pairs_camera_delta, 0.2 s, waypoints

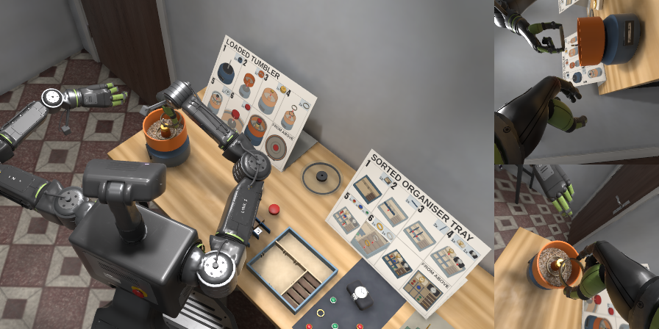R -246 -153 1707, 6 56 82, -49 -70 52, 43, tips 15 8 125, 15 87 126, 6 44 66, -10 42 59, -22 41 53. L -445 -235 1818, 38 -32 87, -92 -12 37, 37, tips 15 -21 125, 24 -73 126, 6 -73 125, -10 -40 66, -21 -39 59. Base. Camera 1522, -1 -58 -82

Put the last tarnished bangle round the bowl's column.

R: position x=-26 y=-12 z=+17 rotation rx=-0.6 ry=-1.3 rz=+1.9 grip=-15 thumb thumb_x=+0 thumb_y=+6 thumb_z=+0 index index_x=+0 index_y=-6 index_z=-1 middle middle_x=+0 middle_y=+0 middle_z=+0 ring ring_x=+0 ring_y=-1 ring_z=+0 little little_x=+1 little_y=+0 little_z=+0 | L: position x=+0 y=+0 z=-1 rotation rx=+0.0 ry=+0.1 rz=+0.0 grip=-1 thumb thumb_x=+0 thumb_y=+0 thumb_z=+0 middle middle_x=-1 middle_y=+0 middle_z=+0 ring ring_x=+0 ring_y=+0 ring_z=+0 little little_x=+0 little_y=+0 little_z=+0 | base forward=+0 left=+0 turn_left=+0.0
